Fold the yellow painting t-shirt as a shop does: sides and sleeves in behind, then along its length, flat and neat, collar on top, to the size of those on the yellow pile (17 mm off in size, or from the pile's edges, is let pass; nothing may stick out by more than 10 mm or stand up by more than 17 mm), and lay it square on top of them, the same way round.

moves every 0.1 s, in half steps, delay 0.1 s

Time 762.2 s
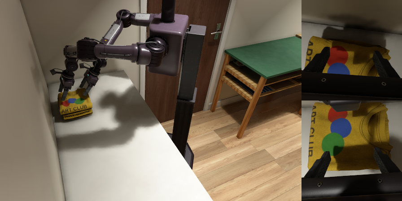C539 R399710531446580473455500589084e462619613 L370708516461590481455500589089e435610475

R541484513501502496500e501486513 L510452504
R550488515500502497503 L514454506500500500504
R550494515503502497500 L516454507
R544496515503500497504 L518454507499502499503
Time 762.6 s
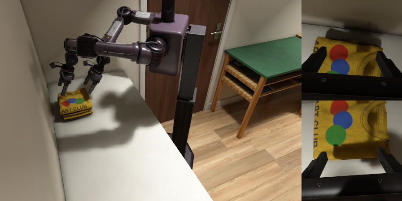C539 R409707534448582475456500590097e463616617 L372696517460590480455499589098e437605473

R541498513501500496500 L521456507
R538500515503500494500 L520456508500500500503
R538498515503500494500e504490510 L523458508
R538498515501500496505 L523462508500500500503e507476504
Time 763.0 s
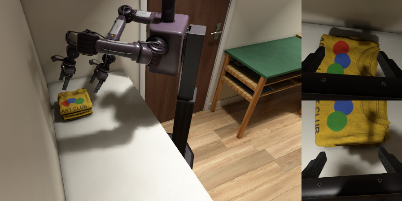C539 R417706537452584476456500590101e464615620 L377687519461590480455500590104e438601472

R535500515501500496500 L523464508e509468508
R531500514 L523466508e509468511
R530498513501500499500 L520470508e507474510
R527498513503500497503 L520474508500502500503e506478511
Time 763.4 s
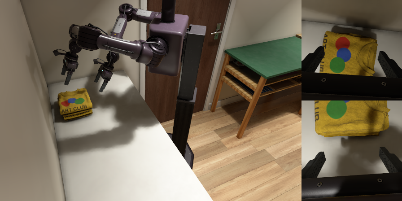C539 R424707539453585477456500590106e465614622 L380681520460590481456500590107e441594472

R521500510501500496500 L517480506e506482506
R518500507 L516482504
R513500504
hold
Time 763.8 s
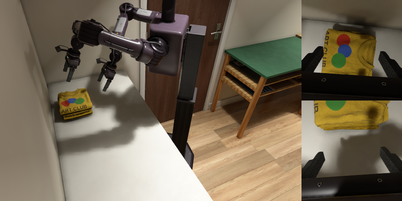C539 R428707541455586478456500590109e466613624 L383676521460590481456500590110e442590472

hold
hold
hold
hold
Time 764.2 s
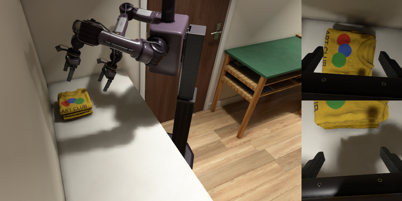C539 R428707541455586478456500590109e466613624 L383677521460590481456500590110e442590472

hold
R503498500
hold
R503498500
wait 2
B496498500
B486494500
B473488500
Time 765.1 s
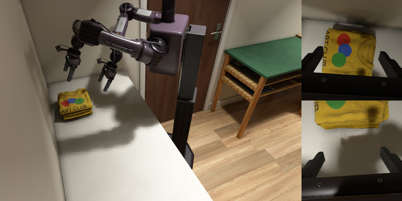C539 R428707541455587478456500590109e468613624 L384677521461590481456500590110e445590473

B461482500
B452478500
B448477500
B451478500
